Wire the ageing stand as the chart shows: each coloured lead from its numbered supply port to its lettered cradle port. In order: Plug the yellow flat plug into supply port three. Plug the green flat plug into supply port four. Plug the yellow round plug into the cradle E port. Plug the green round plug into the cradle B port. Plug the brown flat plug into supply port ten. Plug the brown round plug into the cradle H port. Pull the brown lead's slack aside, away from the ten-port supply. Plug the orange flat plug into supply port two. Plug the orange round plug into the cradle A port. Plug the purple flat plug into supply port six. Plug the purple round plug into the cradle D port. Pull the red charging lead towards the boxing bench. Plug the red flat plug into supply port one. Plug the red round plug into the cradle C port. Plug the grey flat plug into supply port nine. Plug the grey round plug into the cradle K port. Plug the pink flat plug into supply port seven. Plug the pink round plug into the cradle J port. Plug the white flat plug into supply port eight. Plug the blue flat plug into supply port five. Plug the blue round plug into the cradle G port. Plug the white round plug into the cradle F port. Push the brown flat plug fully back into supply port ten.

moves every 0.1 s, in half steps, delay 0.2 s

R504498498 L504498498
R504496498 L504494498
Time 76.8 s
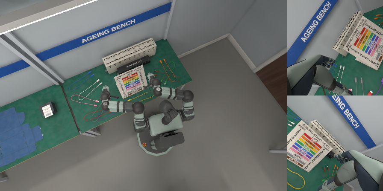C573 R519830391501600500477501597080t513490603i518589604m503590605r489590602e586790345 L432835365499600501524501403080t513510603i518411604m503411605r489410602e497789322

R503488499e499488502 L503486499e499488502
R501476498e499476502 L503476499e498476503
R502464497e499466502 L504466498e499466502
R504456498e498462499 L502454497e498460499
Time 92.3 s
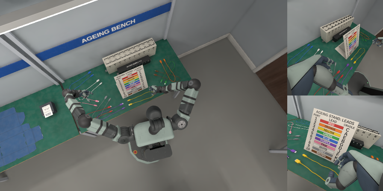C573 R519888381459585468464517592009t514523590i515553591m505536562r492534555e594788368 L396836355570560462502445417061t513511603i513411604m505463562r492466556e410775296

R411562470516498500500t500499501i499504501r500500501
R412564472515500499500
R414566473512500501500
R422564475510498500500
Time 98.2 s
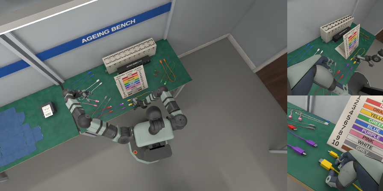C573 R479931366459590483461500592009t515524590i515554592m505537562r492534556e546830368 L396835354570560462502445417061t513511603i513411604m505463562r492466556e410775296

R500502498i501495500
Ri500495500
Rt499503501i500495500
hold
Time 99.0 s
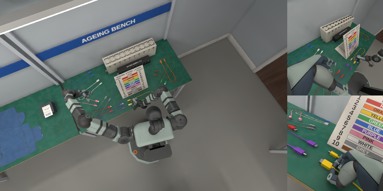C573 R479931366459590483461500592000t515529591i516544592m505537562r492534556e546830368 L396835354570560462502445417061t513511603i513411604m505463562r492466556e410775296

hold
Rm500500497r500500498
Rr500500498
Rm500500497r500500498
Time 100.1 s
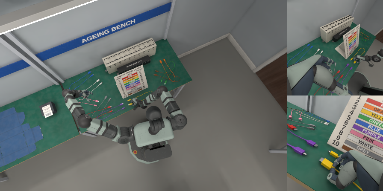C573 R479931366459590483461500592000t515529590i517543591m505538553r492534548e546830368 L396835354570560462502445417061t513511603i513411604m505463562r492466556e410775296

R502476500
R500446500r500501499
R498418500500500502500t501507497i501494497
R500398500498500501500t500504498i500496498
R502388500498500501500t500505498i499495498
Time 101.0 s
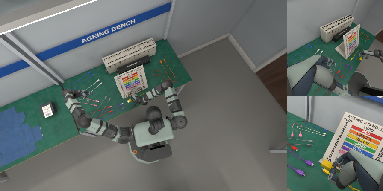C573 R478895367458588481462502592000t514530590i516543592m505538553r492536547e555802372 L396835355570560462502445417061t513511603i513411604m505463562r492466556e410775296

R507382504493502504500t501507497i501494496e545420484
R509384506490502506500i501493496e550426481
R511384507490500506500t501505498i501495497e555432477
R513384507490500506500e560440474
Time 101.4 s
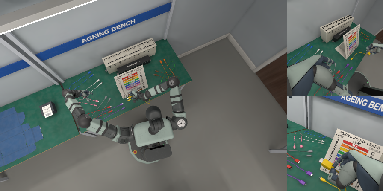C573 R479873369455586477463505593000t514530590i516543592m505538553r492537547e562788370 L396836355570560462502445417061t513511603i513411604m505463562r492466556e410775296

R517386508488502507500
R518386511485502509500
R521388514485500509500
R525388516485500511500
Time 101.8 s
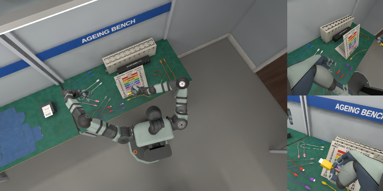C573 R482844371449581469463512592000t514529591i516543591m505538553r492537547e579771362 L396836355570560462502445417061t513511603i513411604m505463562r492466556e410775296

R529388517483500512500
R536392521480500514500
R540394522480500516500e557506485
R547398526480498516500
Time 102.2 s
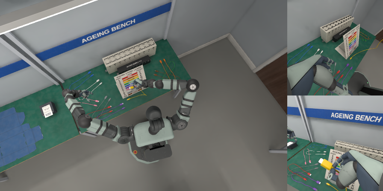C573 R487819375442571459462521590000t514529591i516543591m505538553r492537547e593767356 L396836355570560462502445417061t513511603i513411604m505463562r492466556e410775296

R554404530478498515500
R562408534477498517500
R567416537479496518500
R576426542481496518500
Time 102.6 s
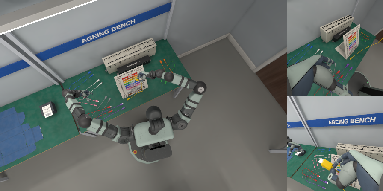C573 R497799381436558450459530586000t514529591i516543591m505538553r492537547e602769353 L396836355570560462502445417061t513511603i513411604m505463562r492466556e410775296

R584434545484496517500
R589444549486496513500
R593454550487496511500
R597466551489498510500
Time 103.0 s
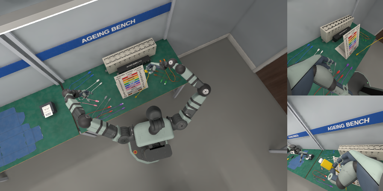C573 R513783391431541441453536581000t514529591i516543591m505538553r492537547e611773351 L396836355570560462502445417061t513511603i513411604m505463562r492466556e410775296

R599474551494498507500
R595480548497498503500
R588488544497498503500t501507497i501494497
R570494534i502493496
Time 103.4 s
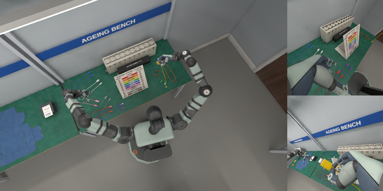C573 R535776403429533438449538578000t514529591i516543591m505538553r492537547e613773349 L396836355570560462502445417061t513511603i513411604m505463562r492466556e410775296

R550496525i501494497
R526498511t502506497i501495497
hold
R501498496
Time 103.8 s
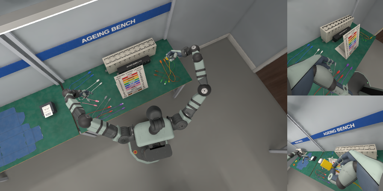C573 R548774411429531437448538577000t513529591i516542592m505538553r492537547e611772350 L396835355570560462502445417061t513511603i513411604m505463562r492466556e410775296

hold
hold
hold
hold
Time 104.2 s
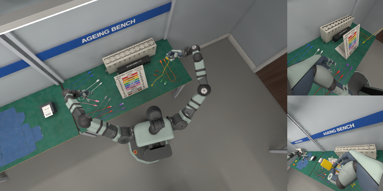C573 R548774411429532437448538577000t514529591i516542592m505538553r492537547e610772350 L396835355570560462502445417061t513511603i513411604m505463562r492466556e410775296

hold
hold
hold
hold
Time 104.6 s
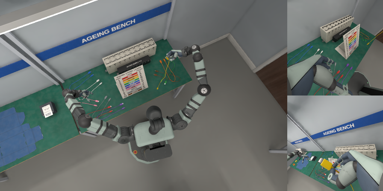C573 R548774411429532437448538577000t514529591i516542592m505538553r492537547e610772351 L396836355570560462502445417061t513511603i513411604m505463562r492466556e410775296

hold
hold
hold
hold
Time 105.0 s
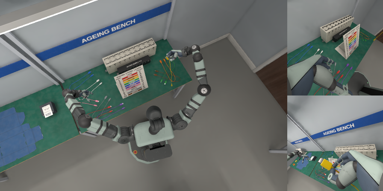C573 R548774411429532437448538577000t514529591i516542592m505538553r492537547e610772351 L396835355570560462502445417061t513511603i513411604m505463562r492466556e410775296

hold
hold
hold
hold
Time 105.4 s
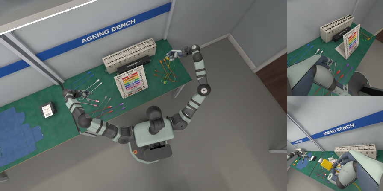C573 R548774411429532437448538577000t514529591i516543592m505538553r492537547e610772351 L396835355570560462502445417061t513511603i513411604m505463562r492466556e410775296

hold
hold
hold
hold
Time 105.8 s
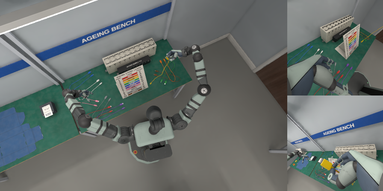C573 R548774411429532437448538577000t514529591i516543592m505538553r492537547e610772351 L396835355570560462502445417061t513511603i513411604m505463562r492466556e410775296

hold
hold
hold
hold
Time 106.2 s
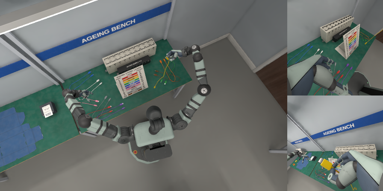C573 R548774411429532437448538577000t514529591i516543592m505538553r492537547e610772351 L396836355570560462502445417061t513511603i513411604m505463562r492466556e410775296

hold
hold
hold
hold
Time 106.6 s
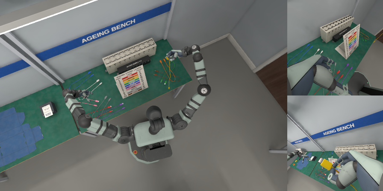C573 R548774411429532437448538577000t514529591i516543592m505538553r492537547e610772351 L396835355570560462502445417061t513511603i513411604m505463562r492466556e410775296

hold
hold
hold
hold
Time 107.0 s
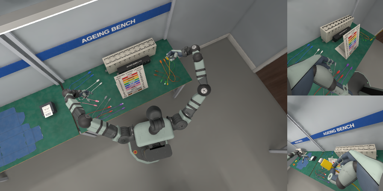C573 R548774411429532437448538577000t514529591i516543592m505538553r492537547e610772351 L396836355570560462502445417061t513511603i513411604m505463562r492466556e410775296

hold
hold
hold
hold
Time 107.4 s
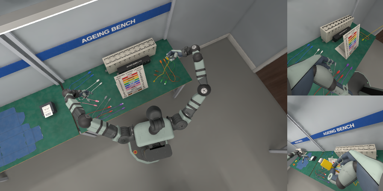C573 R548774411429532437448538577000t514529591i516543592m505538553r492537547e610772351 L396836355570560462502445417061t513511603i513411604m505463562r492466556e410775296

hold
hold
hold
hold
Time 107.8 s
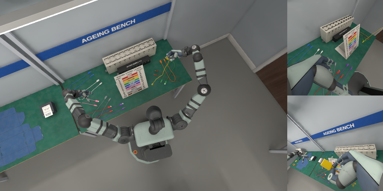C573 R548774411429532437448538577000t514529591i516543592m505538553r492537547e610772351 L396836355570560462502445417061t513511603i513411604m505463562r492466556e410775296

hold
Lm500500502
Li502500500m500499514r500502508
Li503500500m499484533r499494529
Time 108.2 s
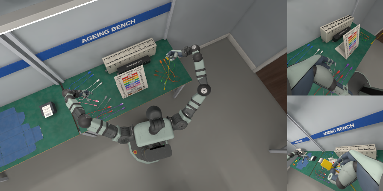C573 R548774411429532437448538577000t514529591i516543592m505538553r492537547e610772351 L396835355570560462502445417061t513511603i513411604m505463562r492466556e410775296

Li504499500m498457539r498472544
Li503499500m499453528r498449537
Lm500464510r499453518
Lm500482500r500472503
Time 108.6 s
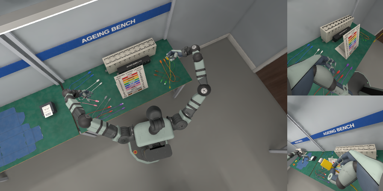C573 R548774411429532437448538577000t514529591i516543592m505538553r492537547e610772351 L396836355570560462502445417073t513511603i516411604m503439602r490453594e410775296

Lm500492499r500486498
hold
Lr500495499
Lt500499500i500504501m500501500r500501500
